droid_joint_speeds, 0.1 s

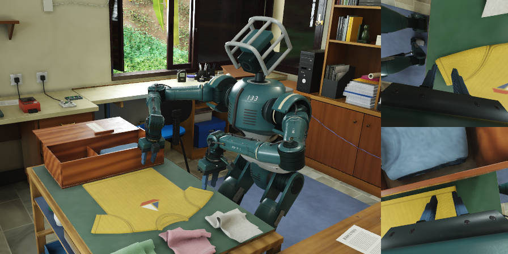R joints 87 40 -98 102 77 -96 -27, 458 -222 67, 1 -30 -95, -100 1 -2, 37. L joints 80 42 -93 121 81 -76 -11, 360 95 58, -1 -17 -99, 100 -1 0, 35. Torso joints 346. Base. Camera 1235 1148 764, -56 -76 -32, -81 58 3

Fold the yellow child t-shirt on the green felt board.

[-0.14, 0.00, -0.06, -0.02, -0.13, 0.12, 0.03, 0.67, -0.13, -0.01, -0.07, -0.05, -0.21, 0.11, 0.03, 0.68, 0.000, 0.000, 0.000, 0.00]
